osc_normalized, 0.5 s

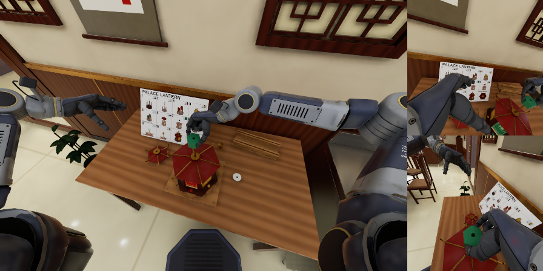R 438 40 326, -36 35 -87, 71 70 -1, 28, tips 14 17 124, 14 74 125, 7 45 63, -10 43 56, -22 42 51. L 490 323 389, -11 -78 -62, -99 14 0, 96, tips 15 12 123, 21 -106 124, 4 -106 125, -13 -107 122, -28 -104 102. Base. Camera 111 2 739, 64 0 -77, 1 -100 0

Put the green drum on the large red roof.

[-0.004, 0.000, -0.080, 0.000, 0.000, 0.000, 0.74, 0.000, 0.000, 0.000, 0.000, 0.000, 0.000, 0.000, 0.000, 0.000, 0.000, 0.000, 0.000, 0.000, 0.000, 0.000, 0.000, 0.000, 0.000, 0.000, 0.000, 0.000, -1.00, 0.000, 0.000, 0.000, 0.000, 0.000, 0.000, 0.000, 0.000, 0.000, 0.000, 0.000, 0.000, 0.000, 0.000, 0.000, 0.000, 0.000, 0.000]
